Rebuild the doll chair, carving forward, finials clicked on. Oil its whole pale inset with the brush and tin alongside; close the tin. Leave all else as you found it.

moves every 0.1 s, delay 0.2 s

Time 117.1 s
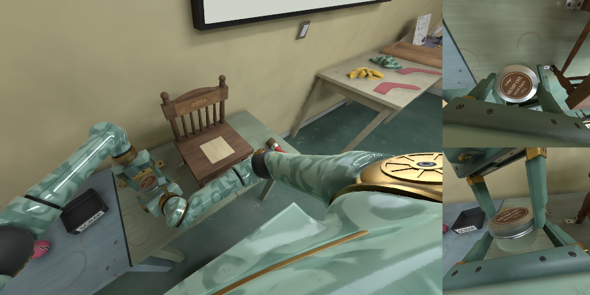C550 R431634313431542559565500576102e532592311 L430627311527594478591483537084e403573252 E469550

R501500500500500500460
R501500500501500500490
R500500499500500500490
R500499499500500500490
hold
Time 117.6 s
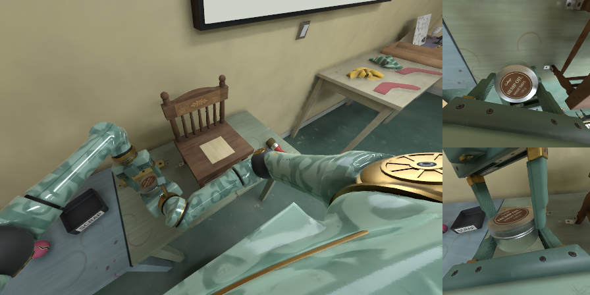C550 R431634313431542559565499576076e532592311 L430627311527594478591483537084e403573251 E469550

hold
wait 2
L500499500499497500500
L500499500498495501500
L501499500497492502500
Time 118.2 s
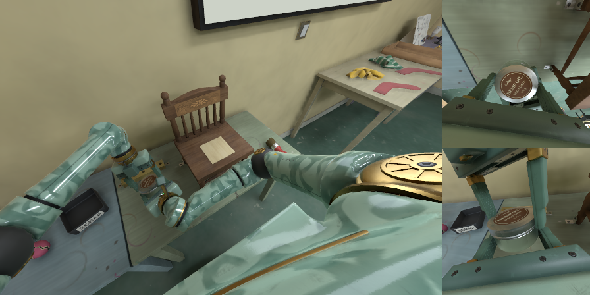C550 R431634313431542558564500577076e532592311 L430627311527594478591483538084e404573252 E469550

L501500500497492502500
L501500499498494501500
hold
hold
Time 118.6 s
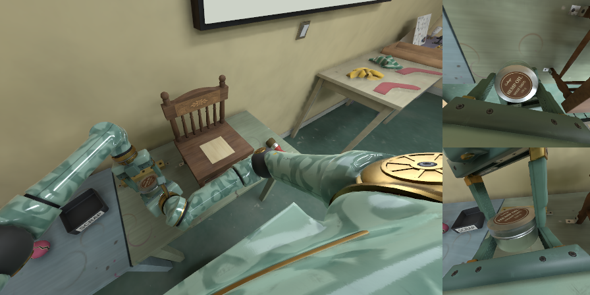C550 R431634313430542558564500577076e532592311 L430627311527594478587486546084e403573252 E469550

L500499500
L500499500499497501500
L500499500495484504500
L501500499491469507500
L501500500487457510500
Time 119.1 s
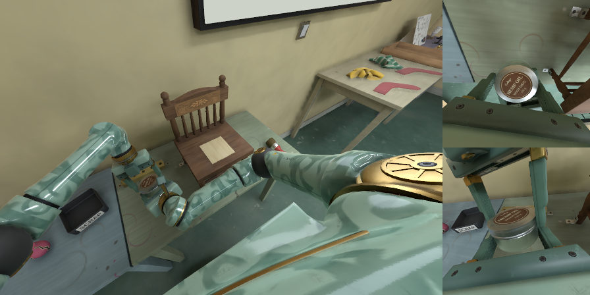C550 R431634313430542558564500577076e532592311 L430627311527594478586487550084e403572252 E469550

L500499500485450512500
L500499499484448513500
L501499499484448513500
L501500499484449512500
